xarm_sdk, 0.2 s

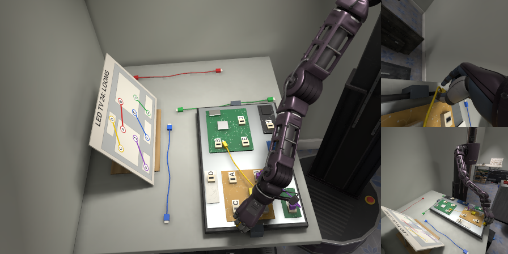R 631 -201 70, 5 -21 -98, 100 -5 7, 10, tips 13 23 105, 13 55 105, 5 37 62, -8 34 56, -18 33 50. Base. Camera 1019 -71 1040, -50 -38 -78, -55 83 -6
arm.set_servo_cartesian([631.1, -200.9, 70.1, 176.1, 11.9, 86.1])
arm.set_gripper_position(104)
arm.move_thumb(12.8, 23.3, 104.8)
arm.move_index(13.1, 54.6, 105.4)
arm.move_middle(4.9, 36.9, 62.2)
arm.move_ring(-8.3, 33.8, 55.7)
arm.move_little(-18.1, 32.8, 50.3)
base.move(0.0, 0.0, 0.0)

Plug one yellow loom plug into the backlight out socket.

arm.set_servo_cartesian([631.5, -200.8, 69.8, 176.1, 11.9, 86.0])
arm.set_gripper_position(92)
arm.move_thumb(12.8, 26.3, 104.8)
arm.move_index(13.0, 52.3, 105.4)
arm.move_middle(4.8, 36.8, 62.2)
arm.move_ring(-8.3, 34.2, 55.5)
arm.move_little(-17.5, 33.2, 49.4)
